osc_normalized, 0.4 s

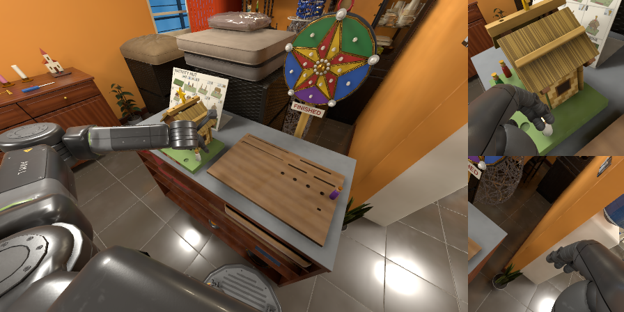R 381 -397 461, 0 0 -100, 98 -17 0, 96, tips 15 -12 123, 21 106 124, 4 106 125, -13 107 122, -28 104 102. L 462 305 170, 34 -21 -92, -52 -85 0, 38, tips 15 -20 125, 24 -73 125, 6 -73 126, -10 -40 66, -21 -39 59. Base. Head 20 46. Camera 72 27 608, 64 24 -73, 34 -94 0

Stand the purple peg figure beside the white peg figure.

[0.003, -0.002, -0.002, 0.000, 0.000, 0.000, -1.00, 0.000, 0.000, 0.000, 0.000, 0.000, 0.000, 0.000, 0.000, 0.000, 0.000, 0.000, 0.000, 0.000, 0.000, 0.000, 0.055, -0.610, -0.041, -0.041, -0.054, -0.250, 0.22, 0.000, 0.000, 0.000, 0.000, 0.000, 0.000, 0.000, 0.000, 0.000, 0.000, 0.000, 0.000, 0.000, 0.000, 0.000, 0.000, 0.000, 0.000, 0.000, 0.000]
